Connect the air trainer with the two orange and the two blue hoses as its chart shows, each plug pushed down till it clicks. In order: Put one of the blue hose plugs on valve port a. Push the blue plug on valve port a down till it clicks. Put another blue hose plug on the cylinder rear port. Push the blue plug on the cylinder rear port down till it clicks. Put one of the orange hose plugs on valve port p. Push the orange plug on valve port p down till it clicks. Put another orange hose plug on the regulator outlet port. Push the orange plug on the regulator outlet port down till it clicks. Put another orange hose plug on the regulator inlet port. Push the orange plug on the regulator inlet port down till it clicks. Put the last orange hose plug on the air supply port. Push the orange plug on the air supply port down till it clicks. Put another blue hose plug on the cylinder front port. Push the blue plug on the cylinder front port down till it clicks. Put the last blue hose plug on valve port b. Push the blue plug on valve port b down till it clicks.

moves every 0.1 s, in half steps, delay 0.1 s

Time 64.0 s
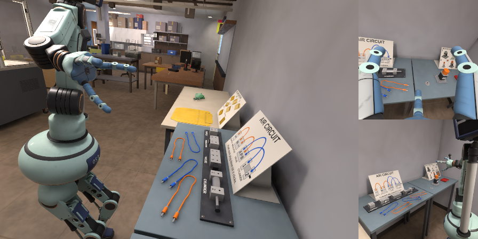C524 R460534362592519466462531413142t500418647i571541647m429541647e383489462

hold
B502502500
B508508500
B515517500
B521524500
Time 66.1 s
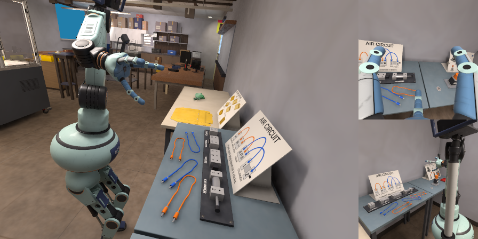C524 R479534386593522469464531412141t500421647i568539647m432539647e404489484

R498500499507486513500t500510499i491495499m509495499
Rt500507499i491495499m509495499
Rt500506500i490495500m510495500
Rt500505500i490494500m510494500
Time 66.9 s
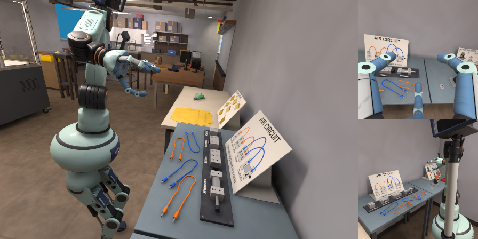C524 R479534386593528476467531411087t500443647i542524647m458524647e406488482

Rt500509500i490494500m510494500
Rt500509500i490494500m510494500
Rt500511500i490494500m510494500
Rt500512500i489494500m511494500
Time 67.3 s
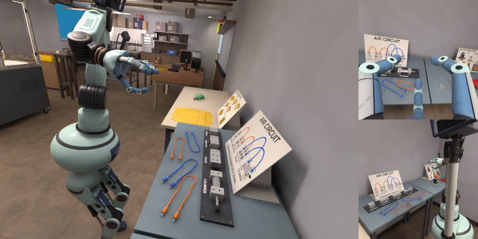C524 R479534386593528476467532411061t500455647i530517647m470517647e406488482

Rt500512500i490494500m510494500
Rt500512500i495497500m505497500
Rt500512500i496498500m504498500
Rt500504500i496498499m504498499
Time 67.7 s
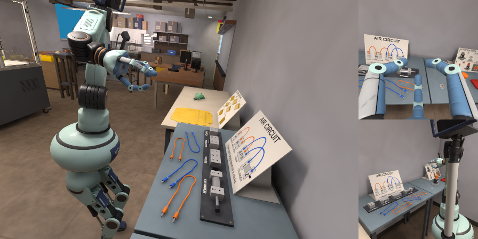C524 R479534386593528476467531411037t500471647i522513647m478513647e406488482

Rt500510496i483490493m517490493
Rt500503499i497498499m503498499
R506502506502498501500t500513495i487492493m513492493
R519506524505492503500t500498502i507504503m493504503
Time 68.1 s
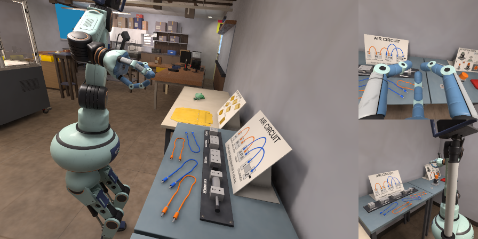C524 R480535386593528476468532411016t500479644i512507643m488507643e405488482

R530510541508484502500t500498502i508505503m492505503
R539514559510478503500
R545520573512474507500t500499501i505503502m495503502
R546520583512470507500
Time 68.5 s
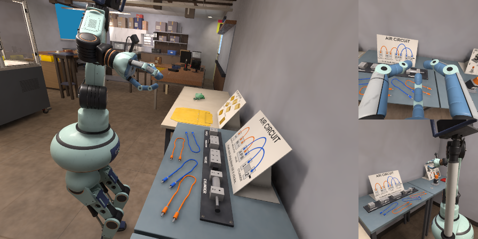C524 R488538399594532492480537410029t500477646i519511646m481511646e401487481

R543520590514468507500
R536522594516470508500
R531522596515470510500
R525520599514468512500
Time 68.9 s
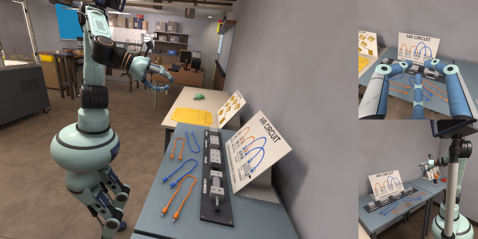C524 R496542420591538516497546411030t500477646i520512647m480512647e395487478

R518520598514468512500
R515522596513468514500
R514522593514468516500
R518520586514468516500
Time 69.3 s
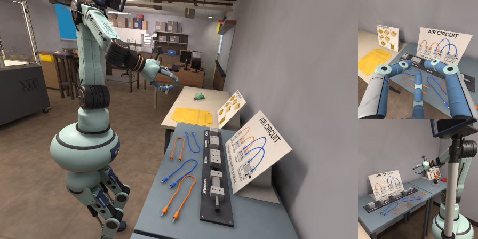C524 R499547442580544540511555417030t500477646i520512647m480512647e391486472

R522520577513470518500
R531522570512470520500
R540526562511470522500
R549532557510472523500
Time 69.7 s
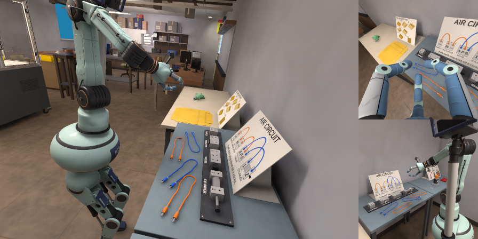C524 R503551456565549558519563425030t500477646i520512647m480512647e395484464

R559538556507474524500
R566546555507476524500
R569556553506476523500
R571564549504480522500
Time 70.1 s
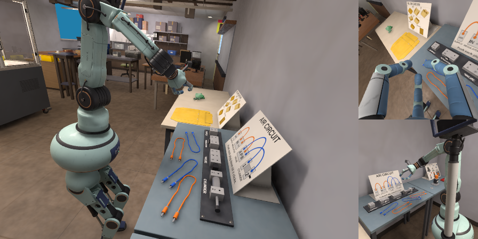C524 R517562470539557572521571433030t500477646i520512647m480512647e420485450

R570568548502482522500
R566574546503484520500
R560578545502486517500
R555582545501488516500
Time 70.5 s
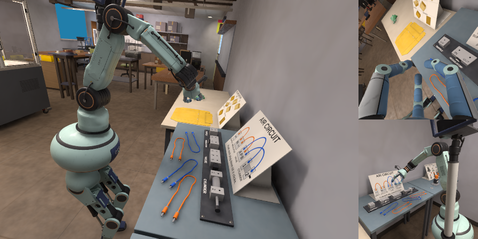C524 R530578481520560577518575436030t500477646i520512647m480512647e445494446

R550582542499490515500
R546588542499490515500
R541592542498492512500
R535594541498492512500
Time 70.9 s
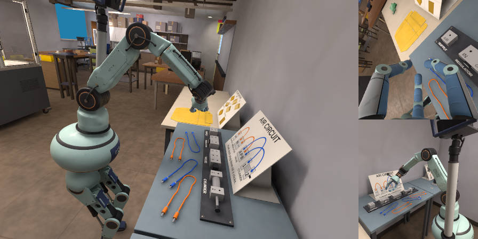C524 R540597491507563577514576437030t500477646i520512647m480512647e464507448

R530594541498492512500
R524594540499494511500
R518596539497496510500
R514590534498496508500
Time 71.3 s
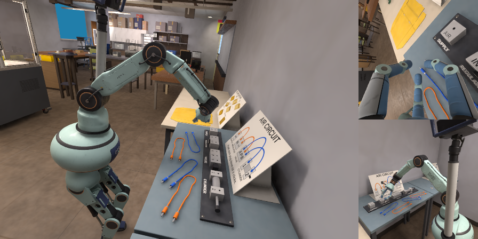C524 R545618500496564576511576436030t500477646i520512647m480512647e479523451

R509582530498496508500
R505570525497498505500
R501554519498498504500
R497542514
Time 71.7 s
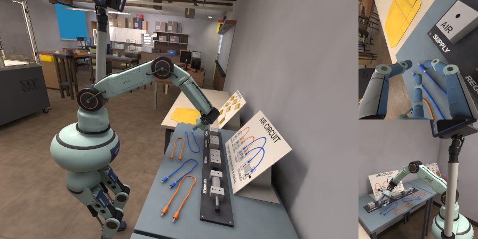C524 R546632505492565575509576435030t500477646i520512647m480512647e485533454

R497530510499500502500
hold
R500504500
hold
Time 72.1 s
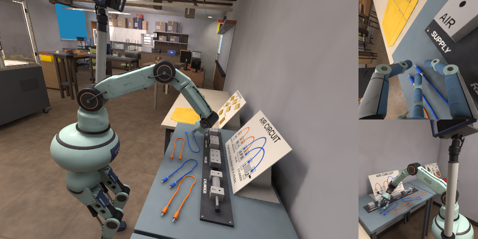C524 R545637506490565575508576435030t500477646i520512647m480512647e487538455

hold
R486506504500498500500i499499500m501499500
R472514510500496500500t500508497i489493495m511493495
R471522512500496500500t500504500i497498500m503498500
R477526510498496499500t500510496i488493494m512493494
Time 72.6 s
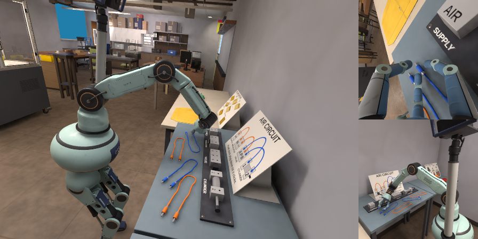C524 R542639507489565575509576435025t500479646i517510646m483510646e487537456

R485528508t500499502i503502502m497502502
R490526506500498500500
R495516504
R499506502
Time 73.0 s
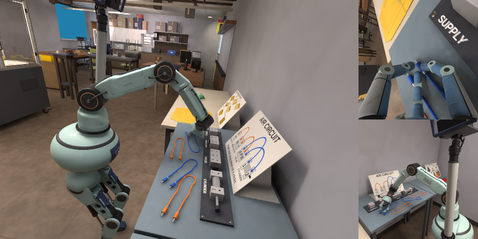C524 R538645509488566574511575435019t500482646i515508646m485508646e488539457

Rm498502501
Ri502502501
Rt500506500i497500501m503500501
R499500502500502500500i497499501m503499501
R499500502500504500500t500506500i496499501m504499501
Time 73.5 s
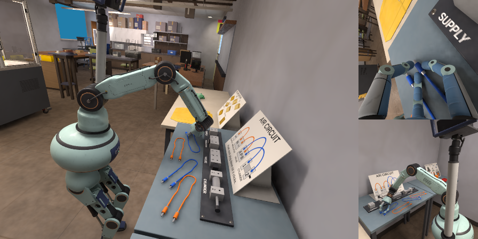C524 R538645509488566574511575435017t500484647i515508646m485508646e488539457

R501502503t500501500i499500500m501500500
R502504501t500503498i495498497m505498497
R500504500t500506496i491496495m509496495
Rt500507496i489496494m511495494
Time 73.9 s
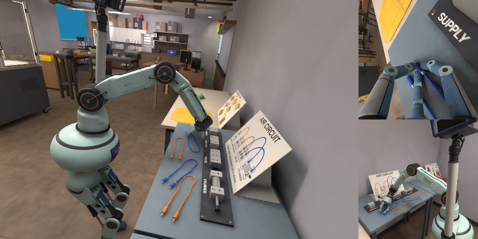C524 R538645509489566574510575435011t500489646i513506646m487506646e488539457

hold
hold
Rm510497495
Rt500503499
R501496498
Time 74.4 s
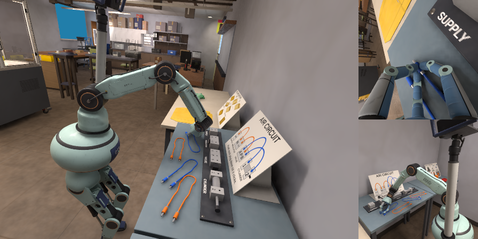C524 R538645509489566574510575435008t500491644i512505645m488505645e488539457

R502490496
R500482496
R499478493
R501476494m511497495
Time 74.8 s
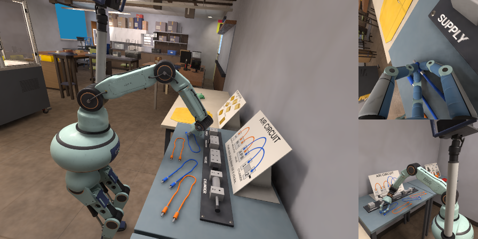C524 R538643509489566574510575435008t500491644i512505645m488505645e487537457

R501476494
R500486496i489497495
hold
R500498500m511498495
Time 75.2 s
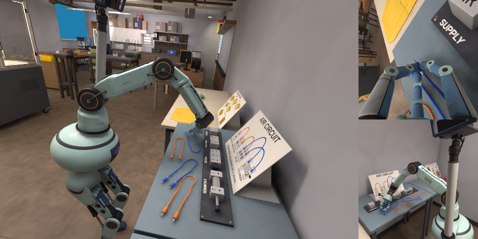C524 R539639507489566574510575435007t500491644i512505645m488505645e486535456

hold
R500500500t500502499
hold
R500498500495500493500
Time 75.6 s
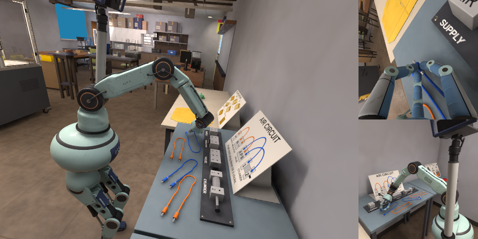C524 R539639507489566574510575435007t500492644i513505646m488505646e485535456

R498492499487500482500
R493486496477498474500
R489486492474496473500i488498495
R487484482471494473500
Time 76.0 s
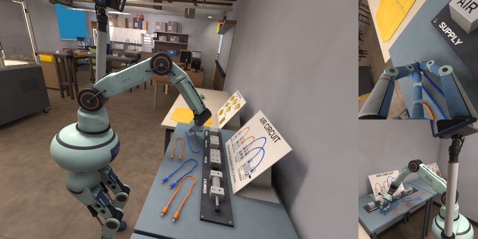C524 R538638507497573568518568429008t500492644i513505646m488505646e482528458

R484482474472494476500
R483480464471494478500i488497494
R481480454468494479500
R486480445468492479500
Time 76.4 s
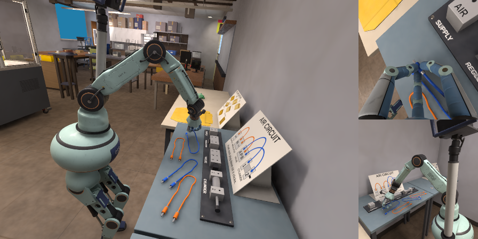C524 R535634499511586550534544417008t500492644i512505646m488505646e470513460

R492478434467492480500
R499478425468492483500
R509480419467490485500
R519482413465490486500
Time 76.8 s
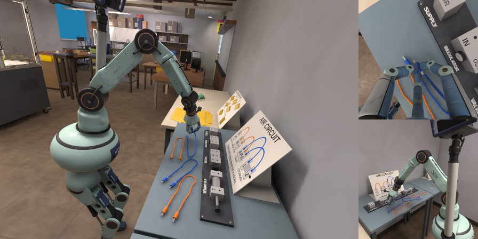C524 R534630486520592533543522412008t500492644i512505646m488505646e464507458

R531482412465492486500m512498494
R542484412465492486500
R549486415464492488500t500501499
R552488423464492490500
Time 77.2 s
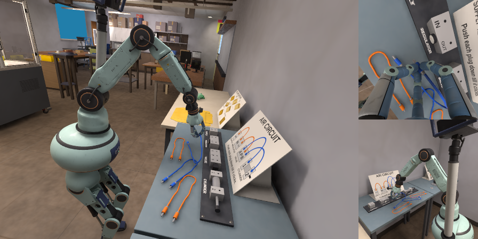C524 R542626465530595509551491414007t500492644i512506646m488505646e462505455

R557490431462492491500
R556494441462492491500
R555498452462494491500t500501500
R549498463462494491500
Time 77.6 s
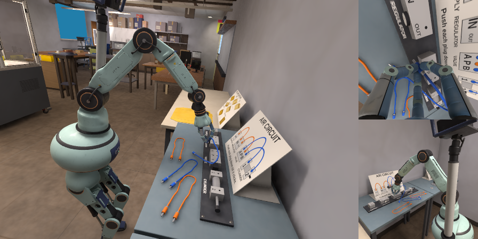C524 R554624451537592486555466424008t500491644i512506646m488505646e466509455

R543500475461494493500
R535502485461496493500
R525504491461498493500
R518504496469498495500
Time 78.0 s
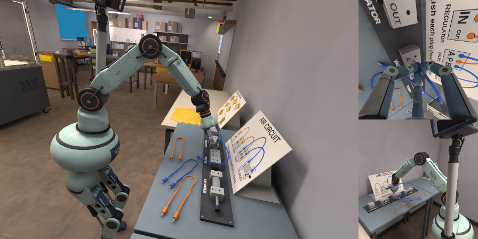C524 R562624446542583464556445438008t500491644i512506646m488505646e471514460

R509510500482500495500
R503510499i488497494
hold
hold
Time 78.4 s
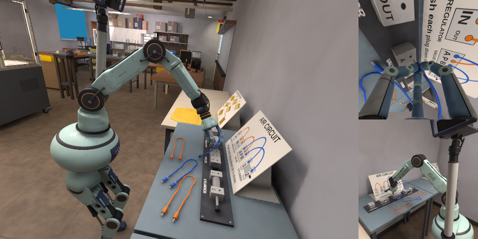C524 R563625445545578456555437445008t500491644i512506646m488505645e473517462

Rm513499494
hold
hold
hold
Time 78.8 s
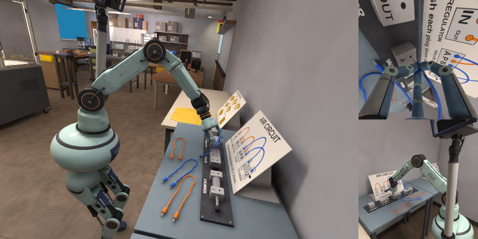C524 R563625445545578455555437445008t500491644i512506646m488505645e473517462

hold
hold
hold
hold
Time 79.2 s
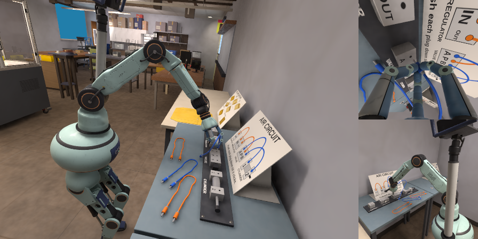C524 R563625445545578455555437445008t500491644i512506646m488505645e473517462

hold
hold
Rt500501500
Rt500500501
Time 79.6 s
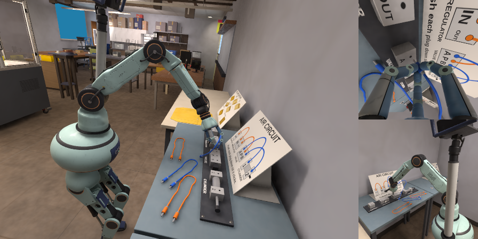C524 R563625445545578455555437445008t500491644i512506646m488505645e473517462

Rt501500500
R499502502495500502500
R499508506486500504500
R501512507486500506500
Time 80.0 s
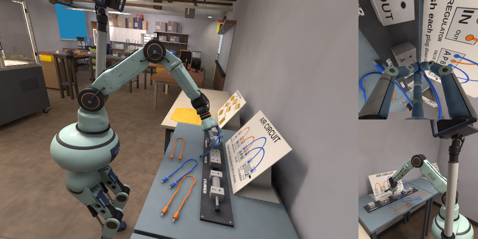C524 R563626445544577453555436447008t500491645i512506646m488505645e474518463

R501514503
R500512500
R498510499
R500510500
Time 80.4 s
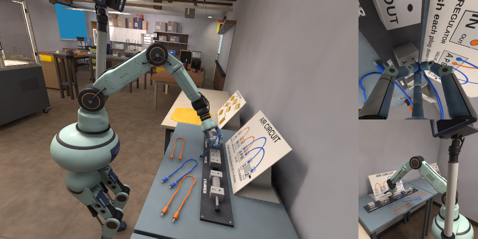C524 R563628446542575450557435450008t500491645i512505646m488505645e476521464

R500510500
R500508500
hold
R500502500
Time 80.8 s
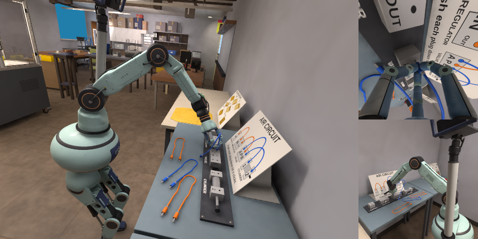C524 R563630446542575449557434450008t500491645i512506646m488505645e476521464

Rm513499494
hold
R500504500
R500510500
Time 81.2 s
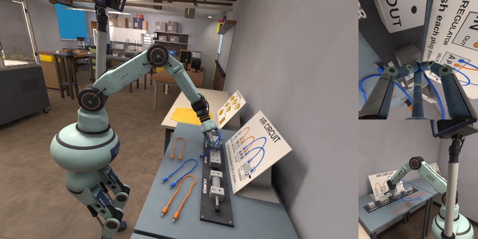C524 R563630446542575449557434450008t500491644i512506646m488505645e476521464

R500512500
Rm513499494
hold
hold
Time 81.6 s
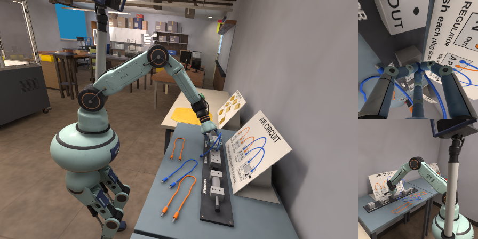C524 R563631446543575449557434450008t500491644i512506646m488506646e477522465

hold
hold
Rm511497494
R500500500i494498497m506499497
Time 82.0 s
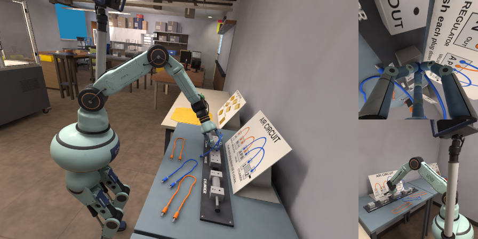C524 R563631446543575449557434450008t500491644i512506646m488506646e477522465

R500498500502498501500i501500500m500501500
R501492498508496502500t500497500i502501500m498502500
R503488495514494503500i502502500m498502500
R501486494516492504500t500497500
